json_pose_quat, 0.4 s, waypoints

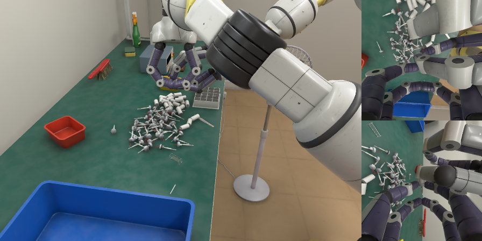R 855 167 196, 58 74 -32, 29 18 94, 13, tips 30 -20 234, 29 19 234, -29 9 233, -29 -9 233. L 803 245 203, -14 22 -97, -84 -55 0, 12, tips 30 19 211, 29 -18 211, -29 -9 210, -29 10 209. Camera 249 948 663, 50 -67 -56, -80 -60 0
{"right": {"position": [0.855, 0.167, 0.196], "rotation": [0.156, 0.311, 0.752, 0.560], "gripper": 0.013, "thumb": [0.030, -0.020, 0.234], "index": [0.029, 0.019, 0.234], "middle": [-0.029, 0.009, 0.233], "ring": [-0.029, -0.009, 0.233]}, "left": {"position": [0.803, 0.245, 0.203], "rotation": [0.063, -0.872, 0.471, 0.115], "gripper": 0.012, "thumb": [0.030, 0.019, 0.211], "index": [0.029, -0.018, 0.211], "middle": [-0.029, -0.009, 0.210], "ring": [-0.029, 0.010, 0.209]}}

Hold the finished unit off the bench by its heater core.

{"right": {"position": [0.857, 0.161, 0.198], "rotation": [0.157, 0.311, 0.751, 0.560], "gripper": 0.000, "thumb": [0.029, 0.004, 0.223], "index": [0.033, -0.016, 0.217], "middle": [-0.029, -0.025, 0.215], "ring": [-0.029, 0.024, 0.215]}, "left": {"position": [0.797, 0.247, 0.203], "rotation": [0.066, -0.874, 0.466, 0.118], "gripper": 0.000, "thumb": [0.030, 0.001, 0.199], "index": [0.029, 0.006, 0.196], "middle": [-0.029, 0.014, 0.195], "ring": [-0.029, -0.013, 0.195]}}
